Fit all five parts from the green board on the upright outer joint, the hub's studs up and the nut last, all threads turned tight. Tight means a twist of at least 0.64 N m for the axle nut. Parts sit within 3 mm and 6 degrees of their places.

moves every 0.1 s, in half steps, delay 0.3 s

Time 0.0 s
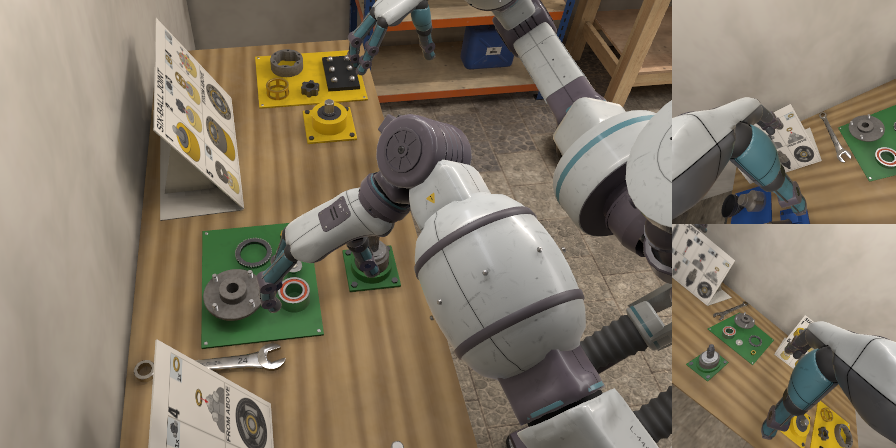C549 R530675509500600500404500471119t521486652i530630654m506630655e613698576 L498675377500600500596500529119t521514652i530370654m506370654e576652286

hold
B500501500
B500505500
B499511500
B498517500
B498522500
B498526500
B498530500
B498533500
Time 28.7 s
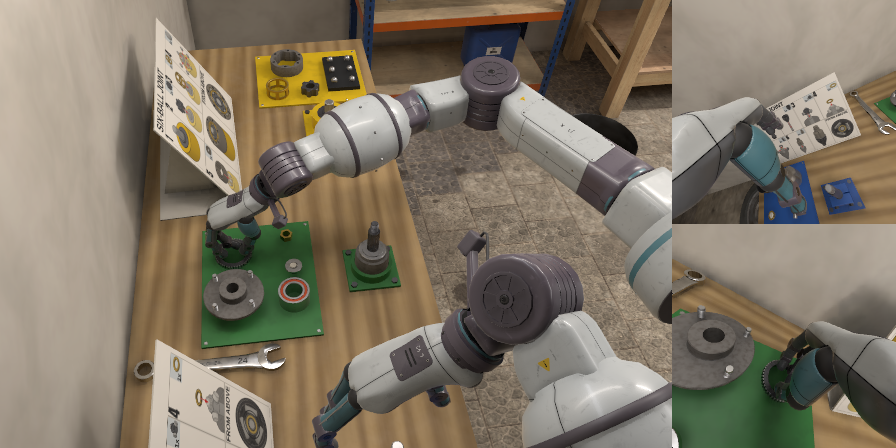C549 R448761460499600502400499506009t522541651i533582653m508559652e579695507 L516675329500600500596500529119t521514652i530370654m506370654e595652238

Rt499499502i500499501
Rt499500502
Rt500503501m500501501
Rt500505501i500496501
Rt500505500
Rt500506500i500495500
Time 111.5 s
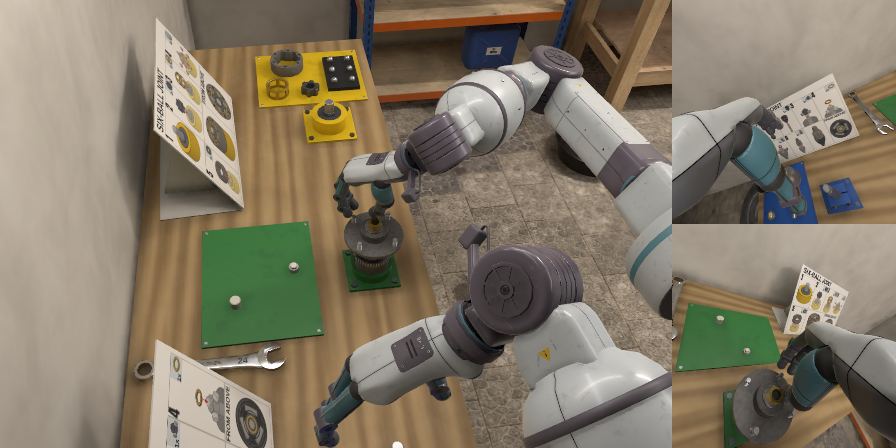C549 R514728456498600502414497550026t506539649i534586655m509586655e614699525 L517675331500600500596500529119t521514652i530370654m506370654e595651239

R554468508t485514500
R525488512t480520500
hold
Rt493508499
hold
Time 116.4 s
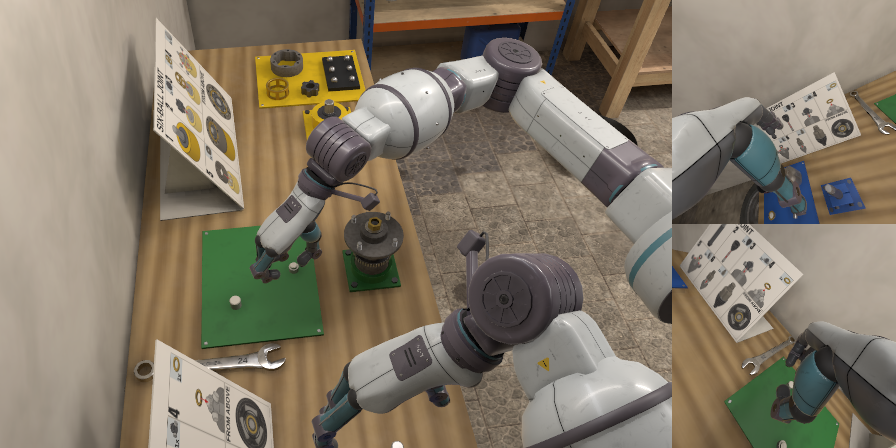C549 R480728421497600499416497446021t524529633i525587635m508554593e587687511 L516675329500600500596500529119t521514652i530370654m506370654e595652238

R460514471498462500500
R460516473498464500500
R460518471498464502500
R460520471500462502500
R460520469500462500500
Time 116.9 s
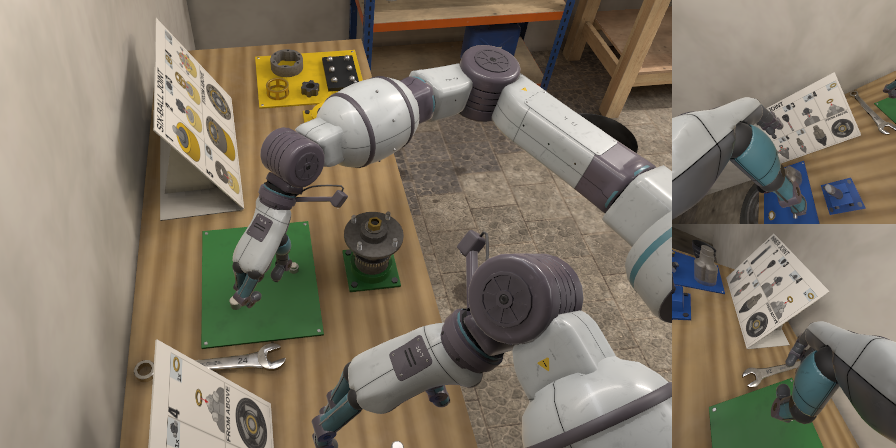C549 R468733413498600497444496417021t524530633i525587635m508554593e574686502 L516675329500600500596500529119t521514652i530370654m506370654e595651238

R459522467500462500500e439514434
R457528467500462500500e438522428
R455532468500462500500
R455540468500464502500
R457542467500466502500
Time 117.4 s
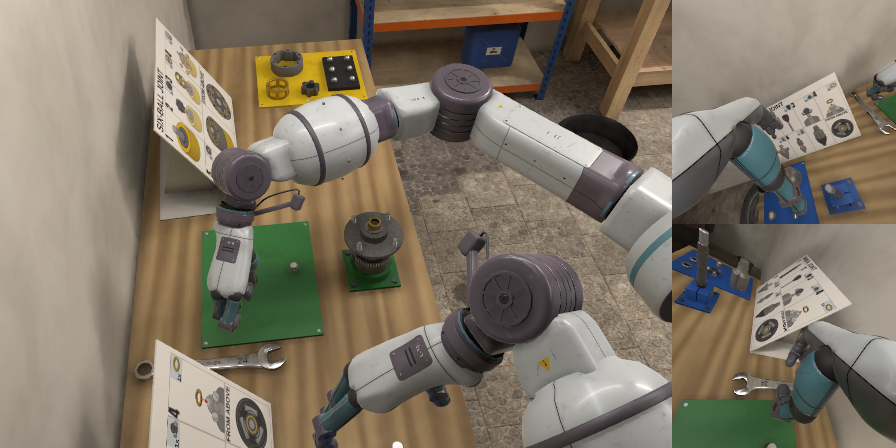C549 R459737405499600495473495404021t524530633i525587635m508554593e558687487 L516675329500600500596500529119t521514652i530370654m506370654e595651238

R471544477502472500500
R481540485502480500500
R491530494502488502500
R495520497
R498510500
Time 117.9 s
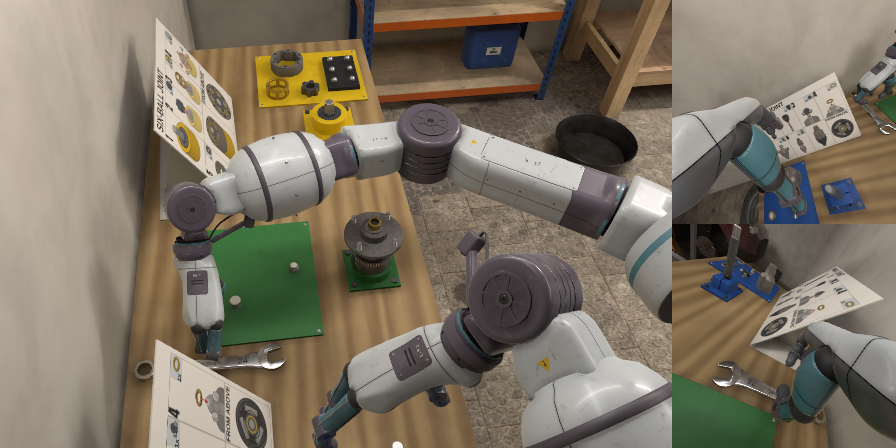C549 R448747397500600495506495400021t524530633i525587635m508554593e543693465 L516675329500600500596500529119t521514652i530370654m506370654e595652238

R500506500
hold
R500502502
R500502502
hold
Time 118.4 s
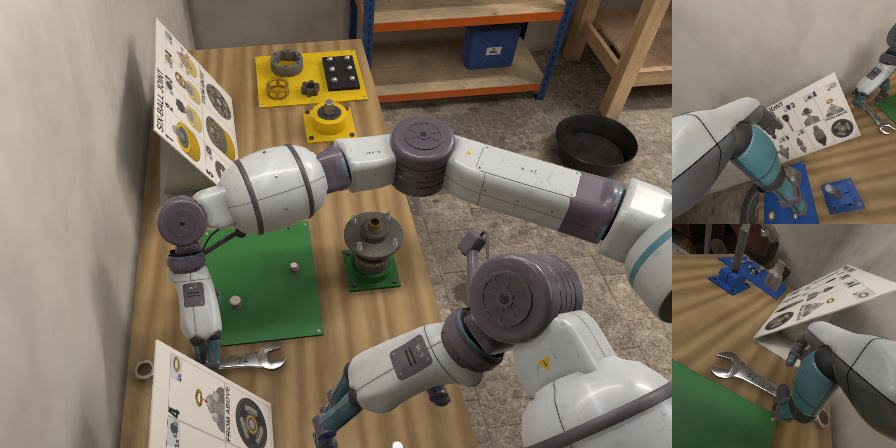C549 R446753395500600496514496401021t524530633i525587635m508554593e541696461 L516675329500600500596500529119t521514652i530370654m506370654e595652238

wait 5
R498502500
hold
hold
hold
R502512500
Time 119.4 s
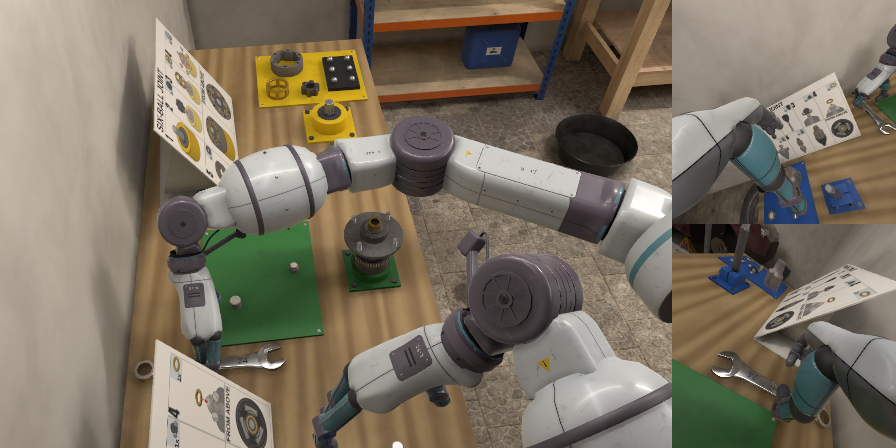C549 R446754395500600496514496401021t524530633i525587635m508554593e541696461 L516675329500600500596500529119t521514652i530370654m506370654e595652238

R502528500500502500500
R500548500
R498558498
R500556498
R500542498
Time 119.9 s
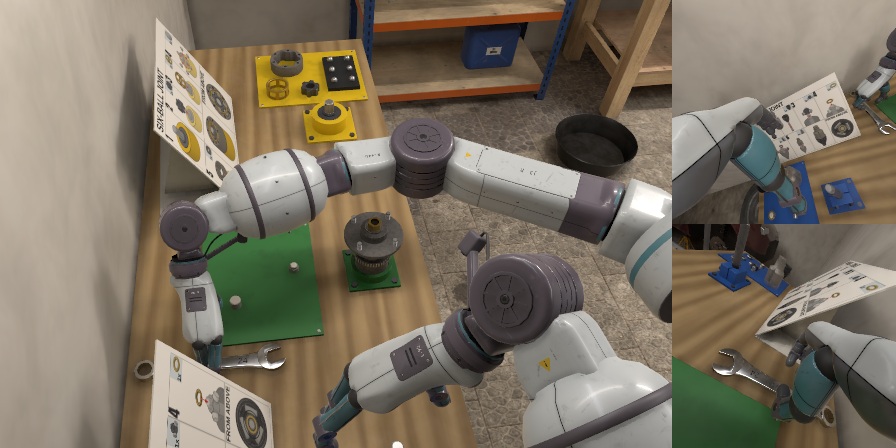C549 R446758395500600496513496401021t524530633i525587635m508554593e541697461 L517675329500600500596500529119t521514652i530370654m506370654e595652238

R500528500
R502518500
R502512500
hold
R500510500498500498500
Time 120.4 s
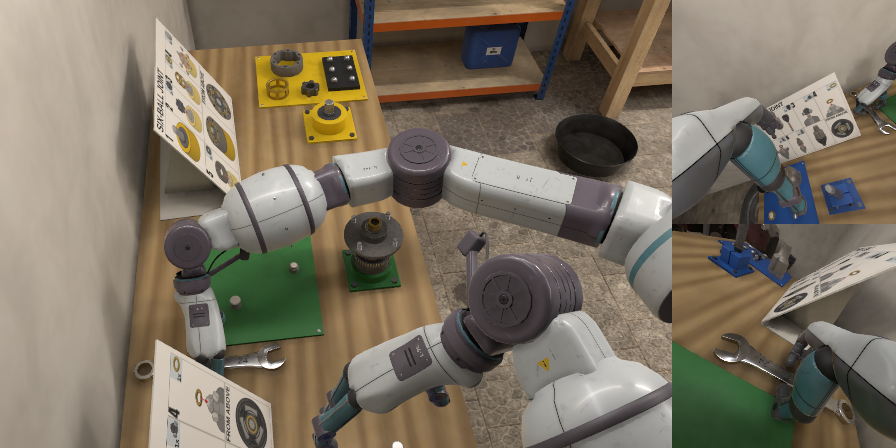C549 R446769395500600496513496401020t524530633i525587635m508554593e541702460 L516675329500600500596500529119t521514652i530370654m506370654e595652238

hold
Rt502499501
Rt502499502
R500504500
R500500500t501501501i500499500
R500500500t500504500i500496500
R502500500t500505500
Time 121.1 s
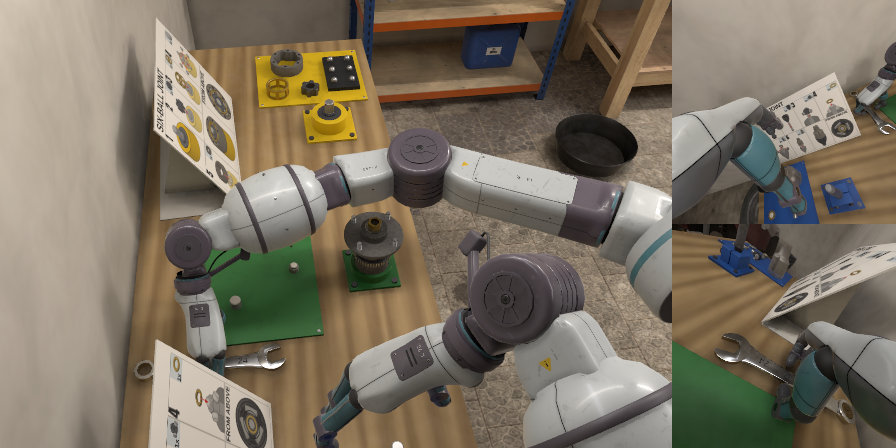C549 R446769395500600496513496401020t524530632i525587635m508554593e541702460 L517675329500600500596500529119t521514652i530370654m506370654e595652238

Ri501496501
Ri500496500
Ri501495500
Rt500501500i500495500
Rt500502500i501495500
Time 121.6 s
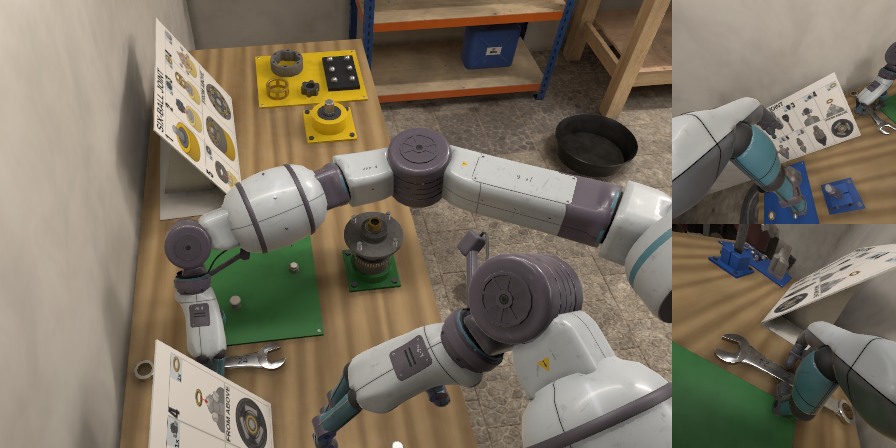C549 R446769395501600496513496401014t524534633i526583635m508554593e541702460 L516675329500600500596500529119t521514652i530370654m506370654e595652238

Rt500503500i500495500
Rt500503500i500500499
Rt500499499i500499499
Rt500504497i501494497m500500498
Rt501509496i502489496m500499496
Rt501513495i502486494
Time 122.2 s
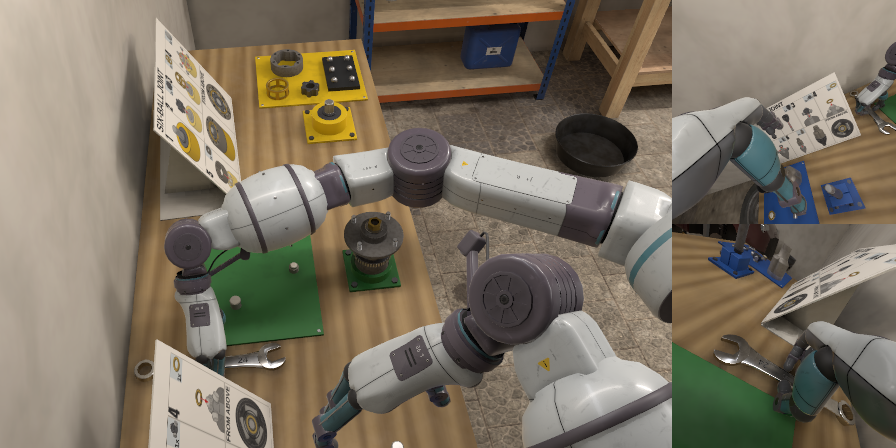C549 R446769395501600495513495401008t524537634i526577635m508554593e541702460 L516675329500600500596500529119t521514652i530370654m506370654e595652238

Rm500500496
Rt502515494i503486493m500500496
Rm500500496
Rm500500496
Rm500500496
hold
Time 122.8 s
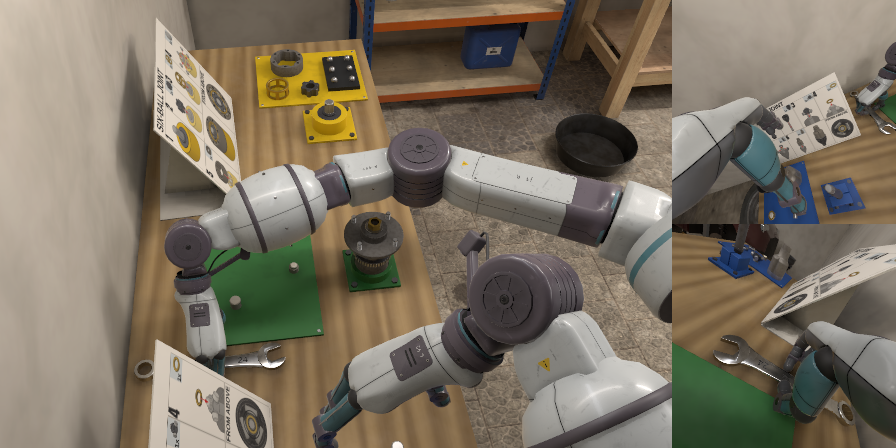C549 R446769395501600495513495401008t524536633i526576636m509554587e541702460 L516675329500600500596500529119t521514652i530370654m506370654e595652238

Rm500500496
hold
hold
R500500500m500502498
hold
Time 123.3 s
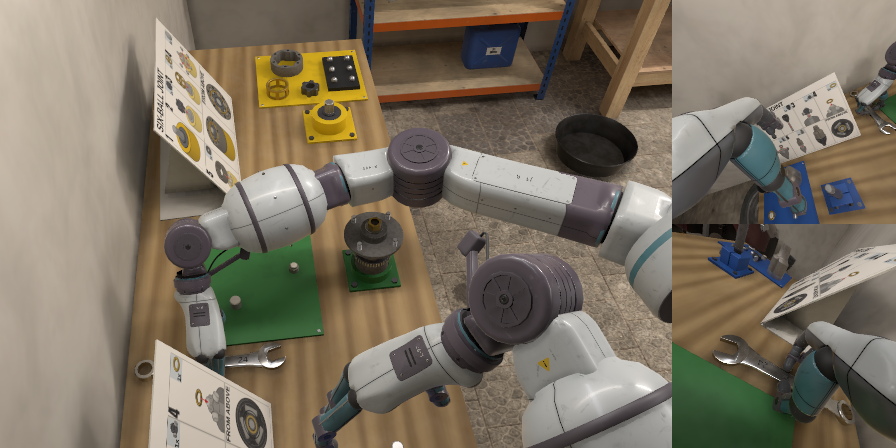C549 R446769395501600495513495401008t525537634i527576636m509554582e541702460 L516675329500600500596500529119t521514652i530370654m506370654e595652238

R500498500
R500496500
hold
R500494500
R500492500
R500490500
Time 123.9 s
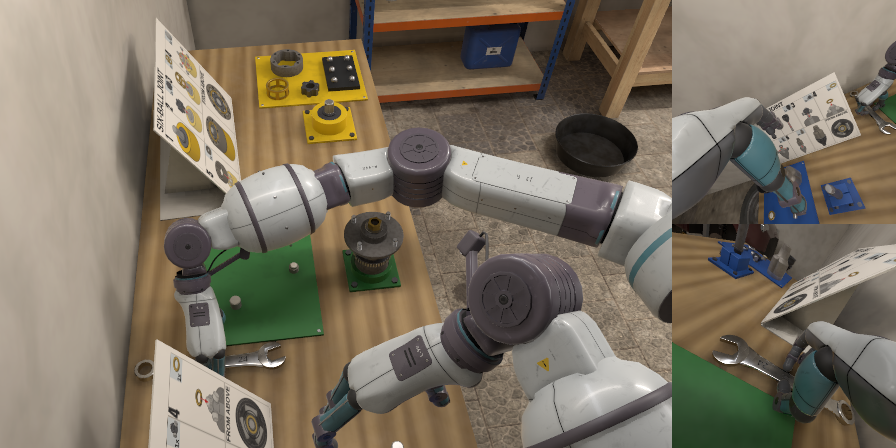C549 R446768395501600496513495401009t525537634i527576636m509556578e541702460 L516675329500600500596500529119t521514652i530370654m506370654e595652238

R500486500
R500484500
R502480500
R502480500
R500484500
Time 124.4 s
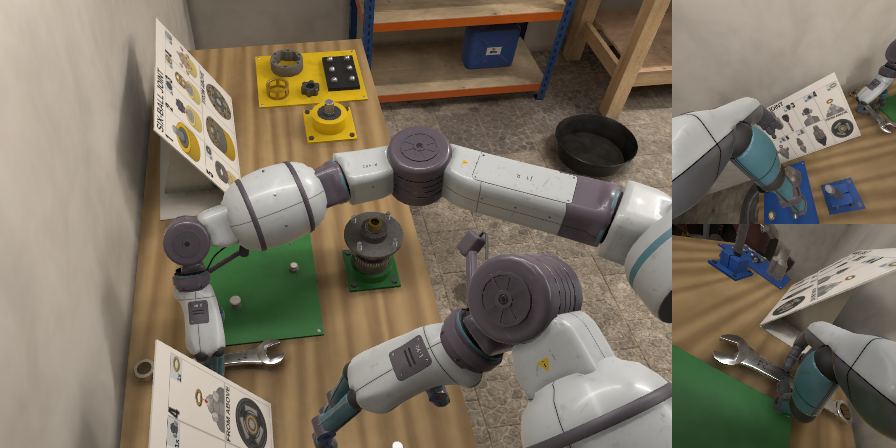C549 R446766395501600495513495401009t525536634i527576636m509556578e541701460 L516675329500600500596500529119t521514652i530370654m506370654e595652238

R498490500
R500492500
hold
hold
hold
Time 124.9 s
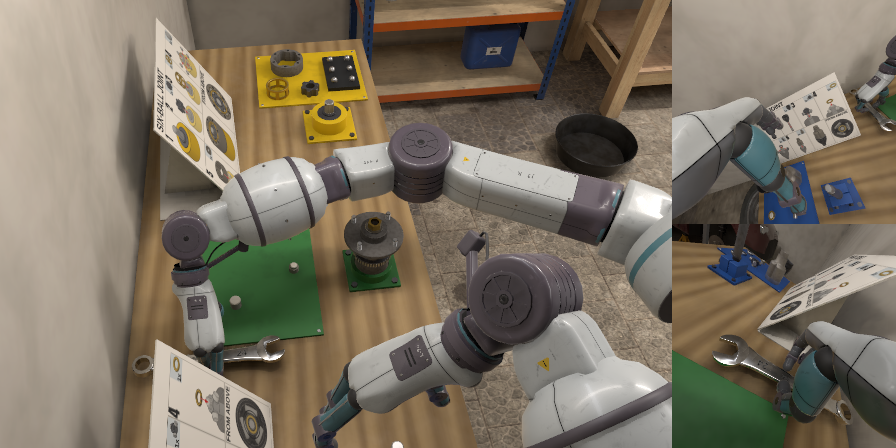C549 R446763395501600495513495401009t525536634i527576636m509556578e541700461 L516675329500600500596500529119t521514652i530370654m506370654e595652238

R501490504502512502500
R503482506502526502500
R506480513502532502500
R507484515501536504500
R507486517501538504500
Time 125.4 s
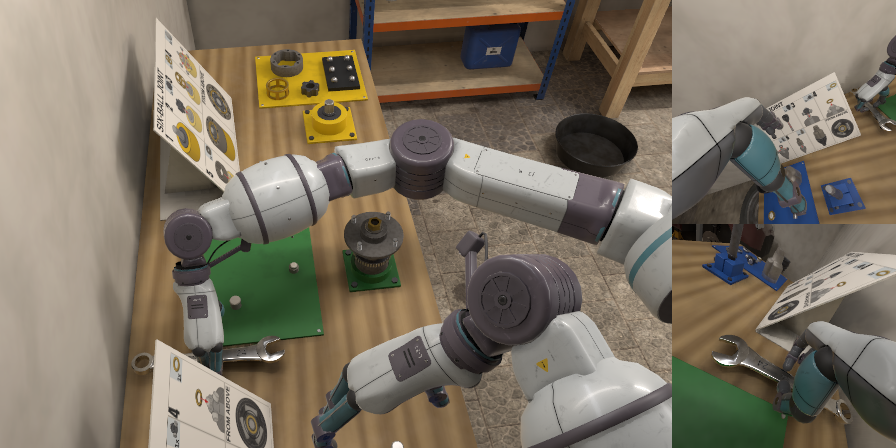C549 R446762395500600496507496400009t525536634i527576636m509556578e542699462 L516675329500600500596500529119t521514652i530370654m506370654e595652238

R509490517502536502500
R507492515503536504500e531488545
R505496515503536504500
R507496517503536504500
R507496515503538504500
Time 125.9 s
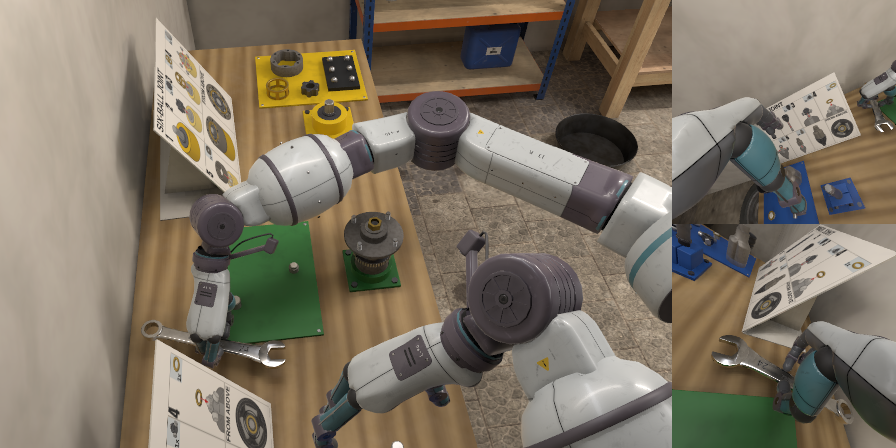C549 R447759400497600499474499404009t525536634i527576636m509556578e550693476 L516675329500600500596500529119t521514652i530370654m506370654e595652238

R507496515503538504500
R506498513503536504500
R507498515503536504500
R506498513503536504500
R505500515502536502500
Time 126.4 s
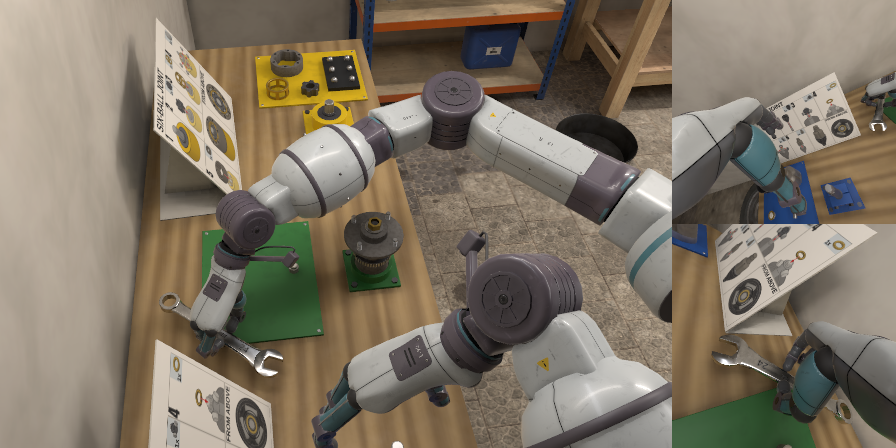C549 R448758404495600504442500419009t525536634i527576636m509556578e557689485 L516675329500600500596500529119t521514652i530370654m506370654e595652238

R505500515502536502500e510490510
R507500515503536504500e508494509
R506500513505536503500
R505502515505538503500
R505506517505538503500
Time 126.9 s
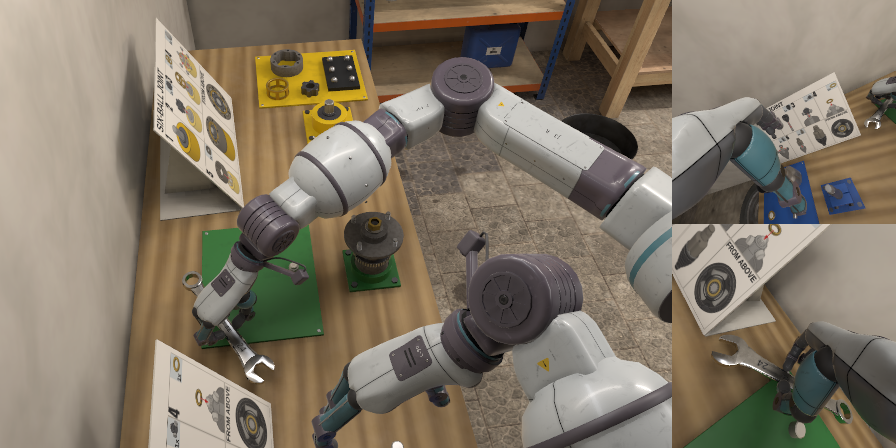C549 R450759408494600507418500443009t525536634i527576636m509556578e561684490 L516675329500600500596500529119t521514652i530370654m506370654e595652238

R505506517503536504500
R507508517502536502500
R507512517504530501500
R505516515504520501500
R503518508502510500500
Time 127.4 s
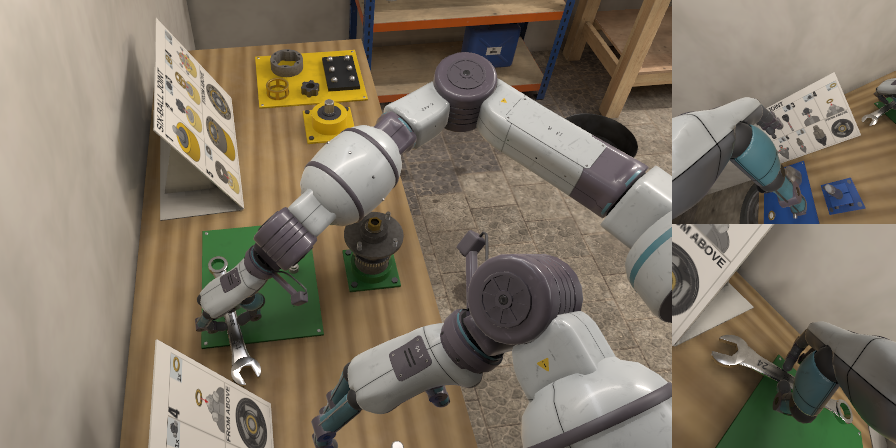C549 R451760412494599511404498470009t525536634i527576636m509556578e562682491 L516675329500600500596500529119t521514652i530370654m506370654e595651238

R500514502
R500506500
hold
hold
R500504500t502512494i501490495
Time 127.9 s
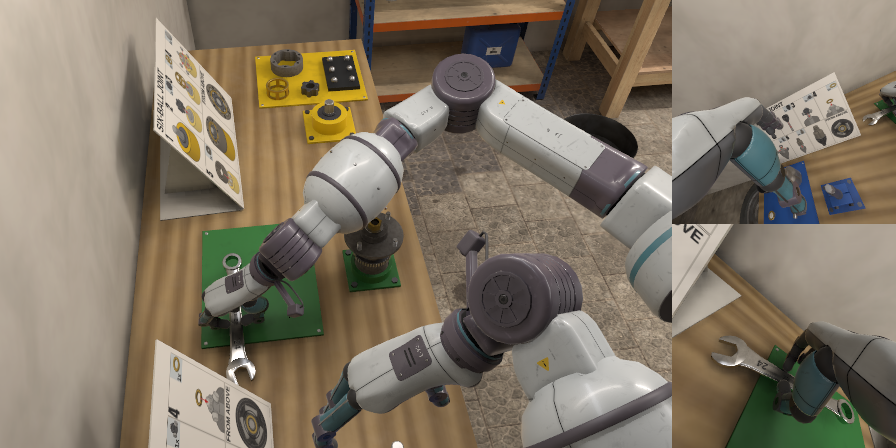C549 R452764415496599513401498487009t525536634i527576636m509556578e562682490 L516675329500600500596500529119t521514652i530370654m506370654e595651238

Rt500504498i500496498
Rt500499500i500501500
hold
Rt500499500
Rt500498500i500502500
Rt500496500i500504500
Rt500493500i499509500m500499504
Rt500496500i499507500m500500507
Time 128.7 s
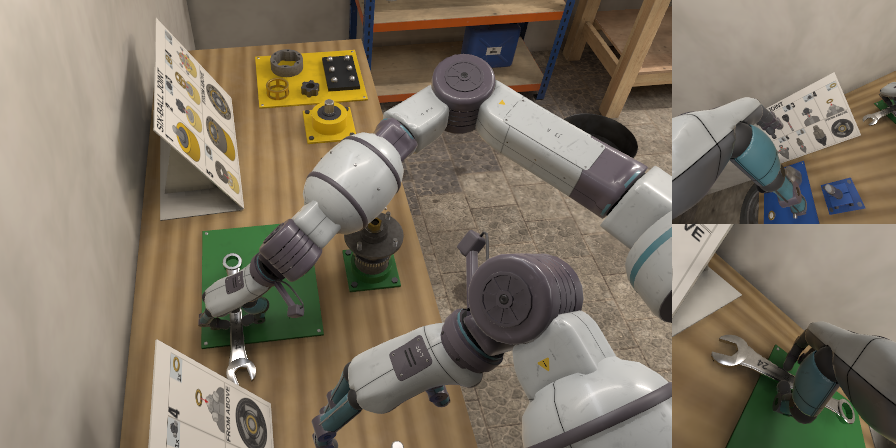C549 R452764416496599514401498486010t524535634i527577635m509556578e562682490 L516675329500600500596500529119t521514652i530370654m506370654e595651238

Rt500499500i499504500m500500507
R500498500i499502500m500500508
R500490500t500497500i499505500m500500507e503504504
R500480500t500493500i498508500m500499506
R503470495500500502500t499493501i498507501
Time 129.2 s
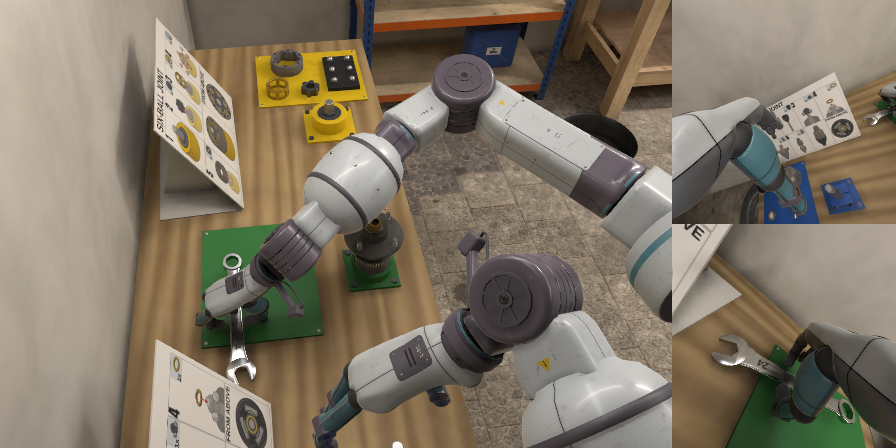C549 R452764416496599514401498486019t524530634i526585635m509555585e562682490 L516675329500600500596500529119t521514652i530370654m506370654e595651238

R504462491500498502500t500495501
R504468491
R503478493500498500500
hold
R500498500
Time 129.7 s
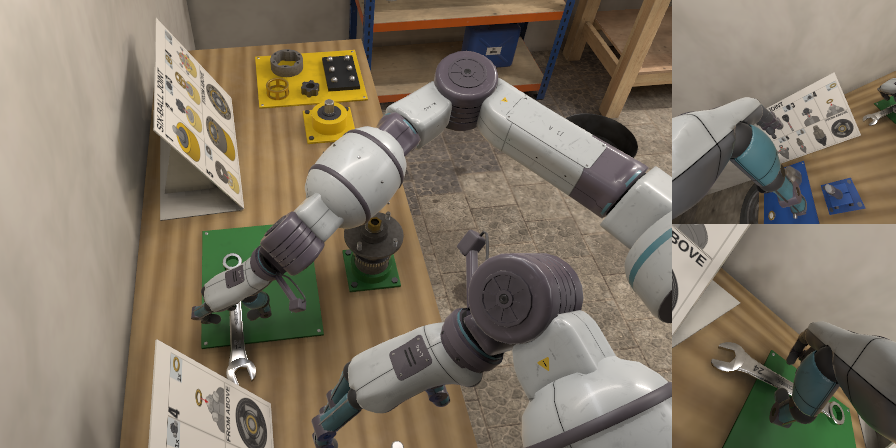C549 R453757414495599514401497486030t524523635i524593636m509554592e562681491 L516675329500600500596500529119t521514652i530370654m506370654e595652238

hold
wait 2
Rt500498504i500505506m500500505
Rt500488514i500516515m499504525
Rt500475518i502528517m497529551
Rt499469512i504526510m497566554
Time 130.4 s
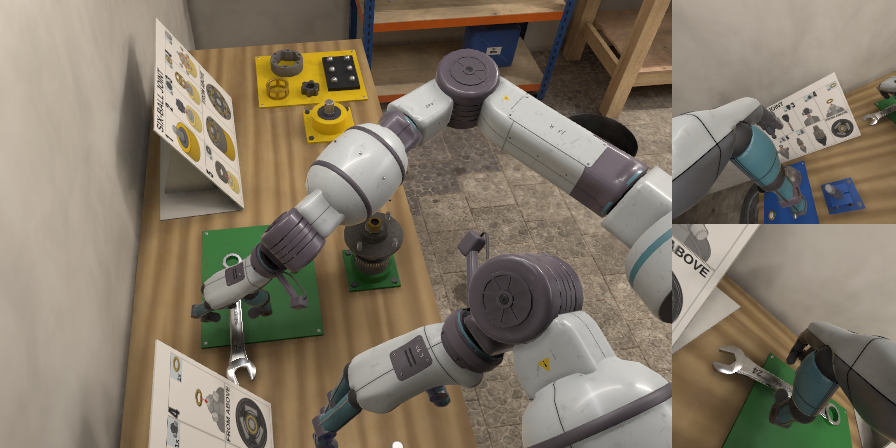C549 R453755414495599514401497485031t524523635i524593637m509554592e563680491 L516675329500600500596500529119t521514652i530370654m506370654e595652238

Rt500477504i506519502m499563535
Rt498489499m500543511
Rt498495499m500521500
Rm500511500
hold
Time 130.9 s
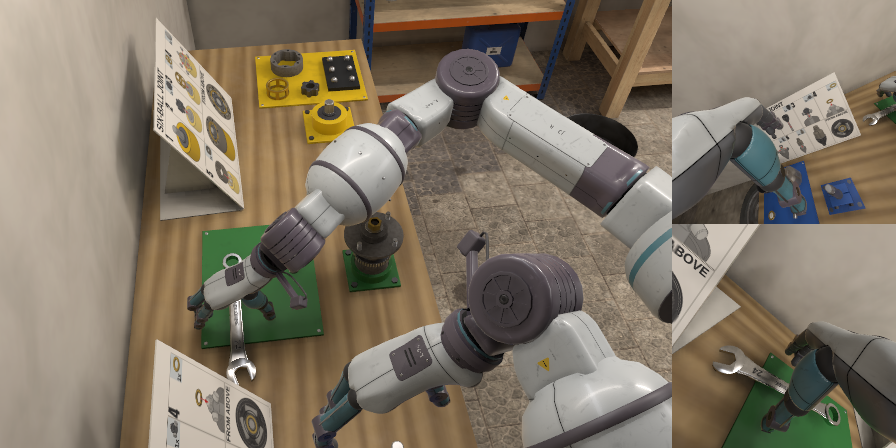C549 R453755414495599514401497485112t524490653i528628654m506615655e563680491 L516675329500600500596500529119t521514652i530370654m506370654e595652238

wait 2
Rt500507502i500497501m500498500
Rt500510501i500494501m500494500
R500500500500500502500t500513501i500491501m500491500
Rt499512500i500491500m500490500
R500500500500498502500t499510500i500494499m500489500
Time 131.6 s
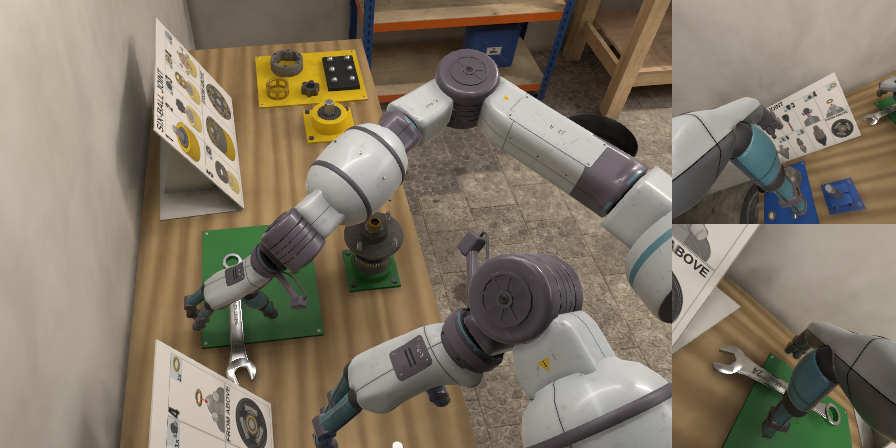C549 R453755414495599514401497485119t522488652i530629654m506630655e563680491 L516675329500600500596500529119t521514652i530370654m506370654e595652238

Rt500510500i500494499m500489500
R500502500t500511500i500493500m500489500
R502502500500500502500t500512500i500491500m500489500
R502502500t500510500i500490500m500489500
R500502500t500509500i500490500m500489500
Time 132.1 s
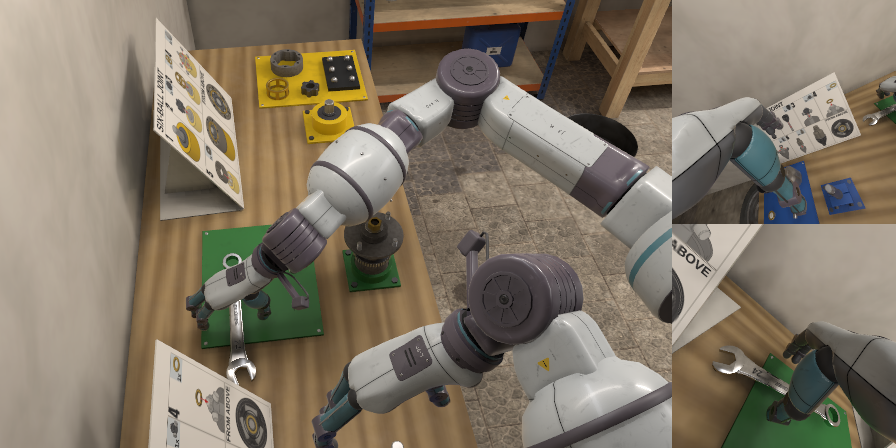C549 R453755414493599514401495484089t521506653i530615655m506614655e563680491 L516675329500600500596500529119t521514652i530370654m506370654e595652238

R500504500500500502500t500508500i500490500m500489500
R500506500t500508500i500490500m500489500
R500506500t500508500i500489500m500489500
R500506500t500502500i500489500m500495500
R500508500500498502500t500502500i500494500m500496500
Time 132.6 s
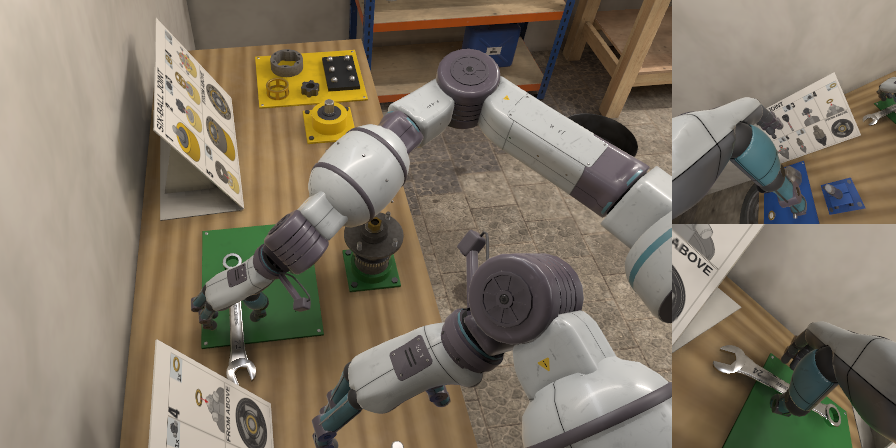C549 R453756414492599514401494484060t521520653i529602655m506599655e563681491 L516675329500600500596500529119t521514652i530370654m506370654e595652238

R500508500i500498499
R500508500t501509498i500495498m500496499
R500508500t500502500i500499500m500499500
R500510500t500505499i500497500m500498499
R500510500t499498501i500501501m500501500
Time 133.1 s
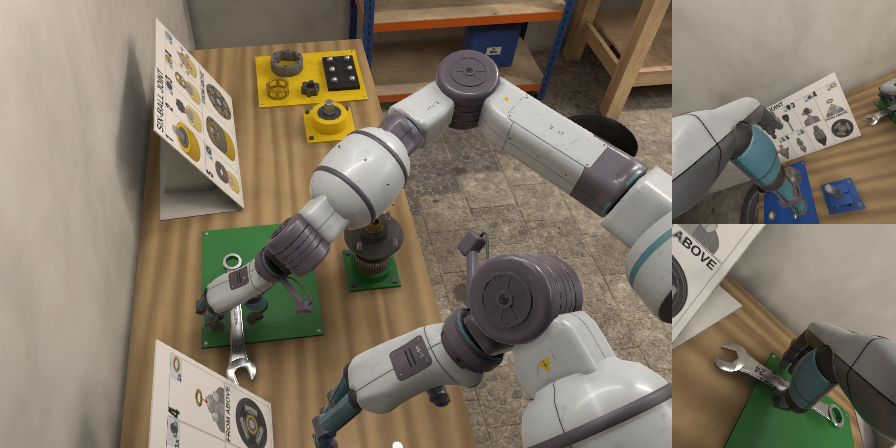C549 R453758414491599514402493483041t521527654i529588655m506587655e563681492 L516675329500600500596500529119t521514652i530370654m506370654e595652238

R500508500t500499500
R500506500
R500506500t500499500
R500504500
R500502500
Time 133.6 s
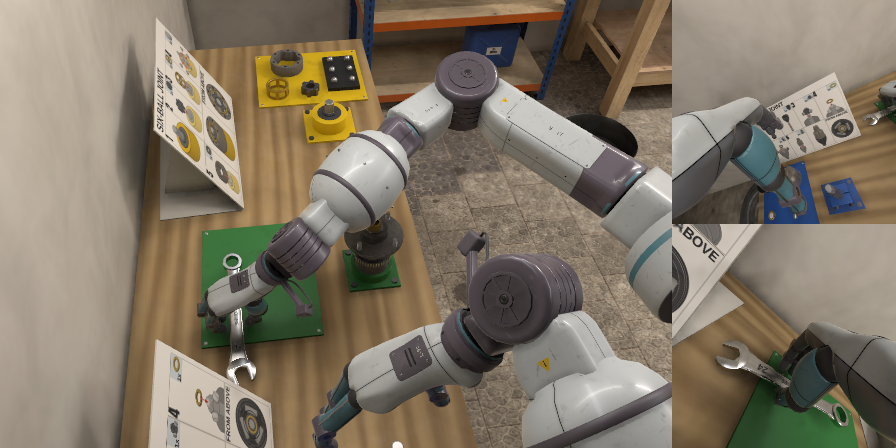C549 R453760414491599514402493483034t521531653i529585654m506585654e563682491 L516675329500600500596500529119t521514652i530370654m506370654e595652238

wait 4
Rt500503500i500497500m500498500
Rt500506499i500496499m500499500
Rt500501500i500499500
Rt500502500i501497500m500497500
Rt500502500i501497500m500496500
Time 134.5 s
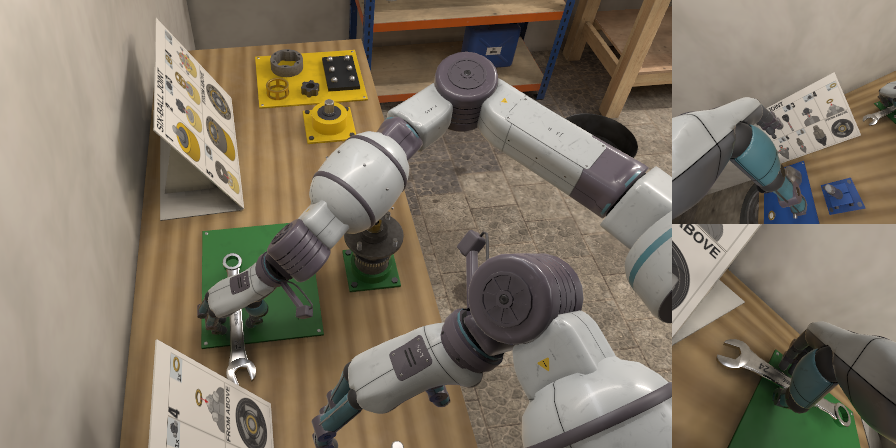C549 R453761414490599514402493483035t521530653i529585655m506585654e563682491 L516675329500600500596500529119t521514652i530370654m506370654e595652238

Rt500503500i500495500m500496500
Rt500503500i500495500m500496500
Rt500503500m500496500
Rt500498500i500501500m500496500
Rm500495500
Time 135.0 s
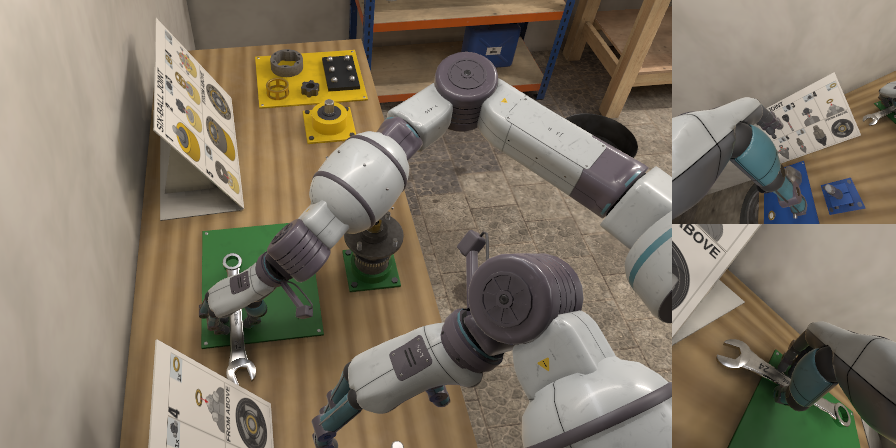C549 R453761414490599514402493483026t521535653i530580654m506581654e563682491 L516675329500600500596500529119t521514652i530370654m506370654e595652238

Rt501510498i500492498m500498499
Rt502522494i499484495m500494497
Rt503531490i499479493m500492496
Ri499481493
R500500500i500481493m500491496
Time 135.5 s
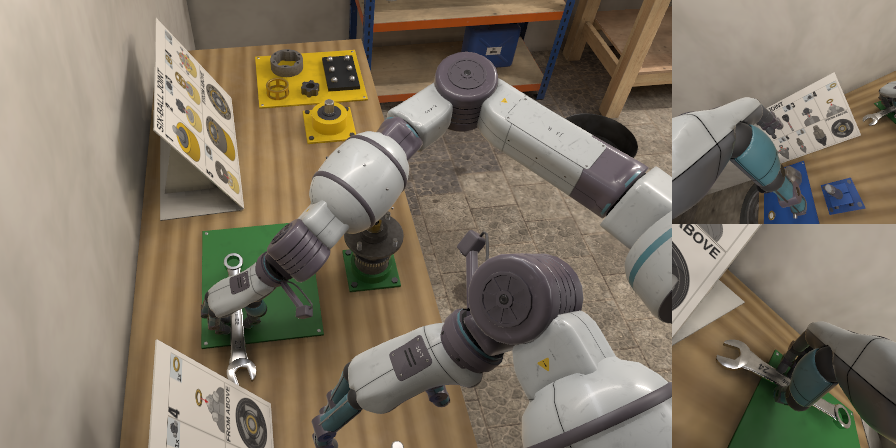C549 R453761414490599514402493483022t522535653i530577654m506577654e563682491 L516675329500600500596500529119t521514652i530370654m506370654e595652238

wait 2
R500486500
R503470506
R516450521500496500500e527496527
R532436541498494498500e547502546
R543434559495492497500
R550442570495490497500
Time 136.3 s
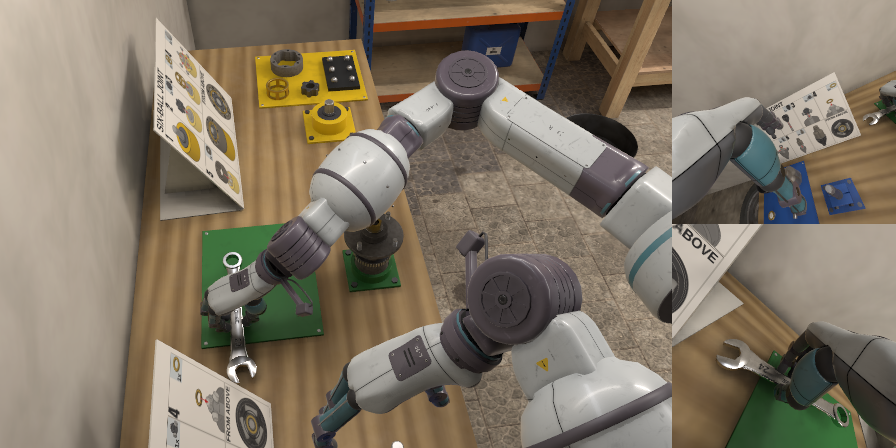C549 R453759414491599514402493483020t521537653i530577654m505577654e564681492 L516675329500600500596500529119t521514652i530370654m506370654e595652238

R553448576495488497500
R555452577495486495500
R557454579495486495500
R558458581495486495500
R558460583495488495500
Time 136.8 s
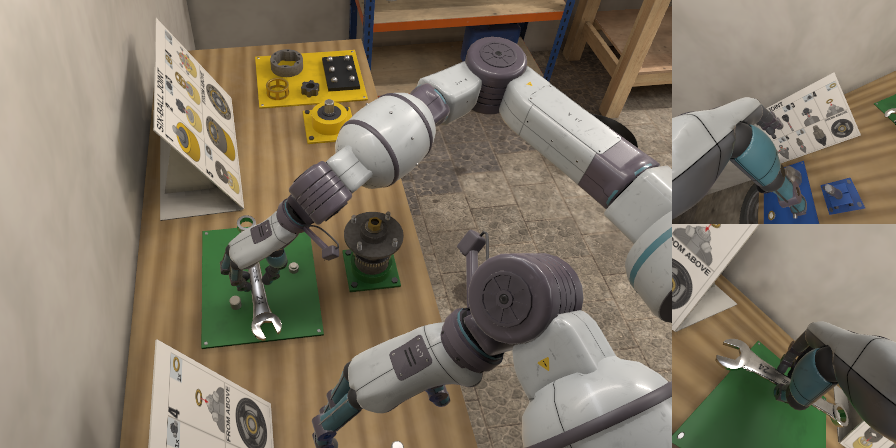C549 R465743430491599510403494475020t521537653i530576654m505577654e581684507 L516675329500600500596500529119t521514652i530370654m506370654e595652238

R558462581495486495500
R558466583495486495500
R558468583495488495500
R558472585495488495500
R558476583495488495500
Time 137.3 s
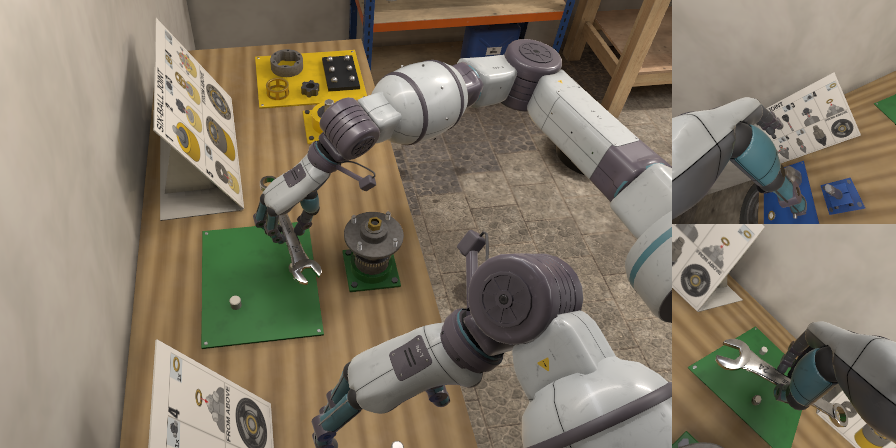C549 R480732451493600505407495464020t521537653i530576654m505577654e603694520 L516675329500600500596500529119t521514652i530370654m506370654e595652238

R552482574495490497500e556532514
R544488563497494496500e547526510
R533498549499496496500e534522506
R523502534
R514508520
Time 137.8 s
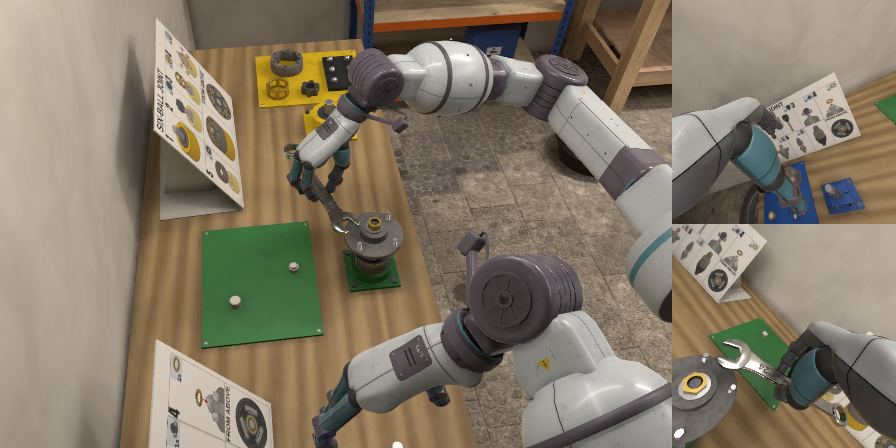C549 R494726471496600499411496455020t521537653i530576654m505577654e621706526 L516675329500600500596500529119t521514652i530370654m506370654e595652238

R506508509
R502506502
R502504500
hold
hold
